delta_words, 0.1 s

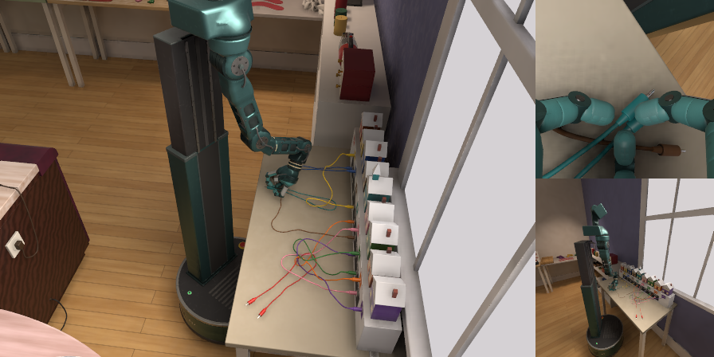R 46 1299 1359, -54 83 15, -16 -28 95, 20, tips 0 -19 137, 16 9 137, -15 9 135. Base. Camera 1309, 1 67 74, 100 -2 0

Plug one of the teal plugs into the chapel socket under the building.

R left 8 down 2 away 1 tipaway 0 open 2t500499500i500500500m498501502 B500500500
